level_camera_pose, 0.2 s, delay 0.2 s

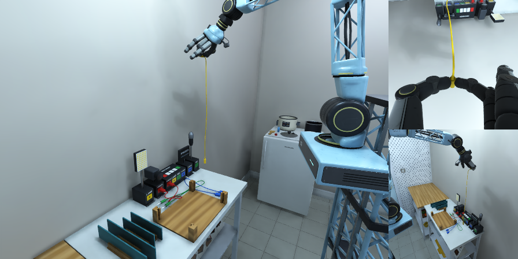R 38 -64 1254, -54 77 35, -62 -9 -78, 6, tips 0 -17 158, 30 106 172, 0 12 161, -30 95 176. Camera 710, 0 28 96, 100 -1 0
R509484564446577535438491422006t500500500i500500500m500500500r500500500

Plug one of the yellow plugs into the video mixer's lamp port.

R509484561446577534438491422000t500521485i500502499m500466473r500500501
